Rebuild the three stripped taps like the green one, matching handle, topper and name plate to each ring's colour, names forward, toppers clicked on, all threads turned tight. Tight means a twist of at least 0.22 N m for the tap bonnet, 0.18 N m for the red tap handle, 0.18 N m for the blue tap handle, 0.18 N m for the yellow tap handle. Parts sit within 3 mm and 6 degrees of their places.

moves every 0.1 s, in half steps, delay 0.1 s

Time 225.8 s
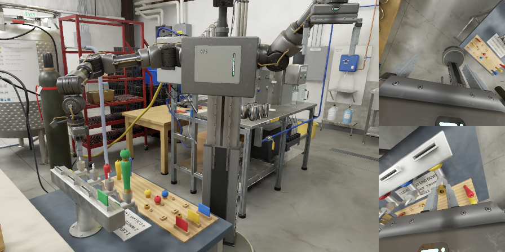C515 R381606514500600500448500585021e382515569 L596499442500600500405500531110e628432496

R501510502
R501510502
R500512500
R500512500
R500510500
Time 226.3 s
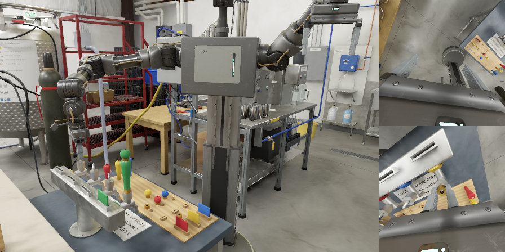C515 R381609514500600500448500585021e383516569 L596499442500600500405500531110e628432496

R500510500
R500512500
R500512500
R500512500
R500510500
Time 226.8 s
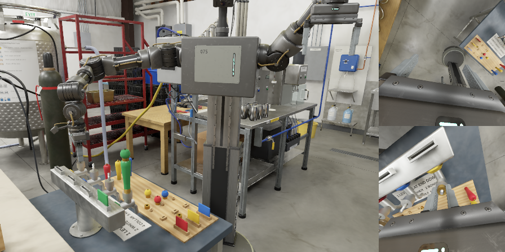C515 R381612514500600500448500585021e383518568 L596499442500600500405500531110e628432496

R500508500
hold
R500500500
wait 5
R501500502500500500511
hold
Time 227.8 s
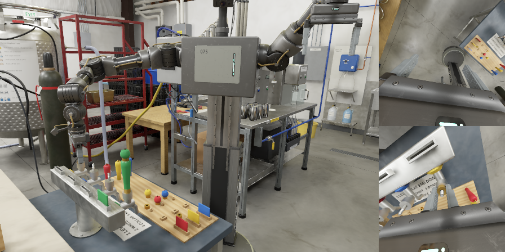C515 R381614514500600500448500585021e383518568 L596499442500600500405500531110e628432496

hold
hold
hold
R500486500500502500500
R502464499500502500505
R514452499500508500500
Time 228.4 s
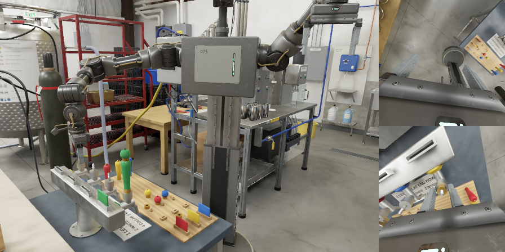C515 R381613514500600500448500586032e383518568 L596499442500600500405500531110e628432496

R534456501500512500500
R562480501500518500500e499486498
R588510498500522500500e505498483
R604538495500524500500
R610552490500524500500
